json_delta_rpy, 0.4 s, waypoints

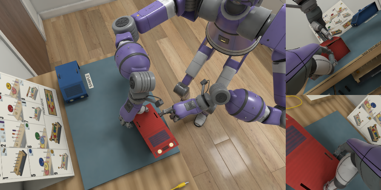R 585 -94 882, -30 10 -95, 90 -29 -32, 70, tips 12 3 124, 21 88 126, 4 88 126, -13 88 122. L 481 9 830, 31 -22 -93, -75 54 -38, 0, tips 33 -78 95, 28 -115 120, 5 -40 64, -10 -37 59. Base. Camera 825 125 1671, -37 -30 -88, -60 80 -2

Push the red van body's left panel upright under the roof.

{"right": {"position": {"x": -2.0, "y": -3.4, "z": -9.4}, "rotation": {"roll": -1.5, "pitch": -3.1, "yaw": -5.9}, "grip": 0.58, "thumb": {"thumb_x": 8.8, "thumb_y": 11.9, "thumb_z": 0.1}, "middle": {"middle_x": 0.0, "middle_y": -0.2, "middle_z": 0.0}, "ring": {"ring_x": 0.0, "ring_y": 0.2, "ring_z": 0.0}}, "left": {"position": {"x": -1.7, "y": 0.3, "z": -1.1}, "rotation": {"roll": 0.0, "pitch": 0.1, "yaw": 0.0}, "thumb": {"thumb_x": -0.1, "thumb_y": 0.1, "thumb_z": 0.0}, "index": {"index_x": 0.5, "index_y": 4.0, "index_z": 1.5}, "middle": {"middle_x": -0.1, "middle_y": 0.8, "middle_z": 0.7}, "ring": {"ring_x": 0.1, "ring_y": 0.0, "ring_z": 0.3}}, "base": {"forward": -0.1, "left": 0.1, "turn_left": 0.0}}
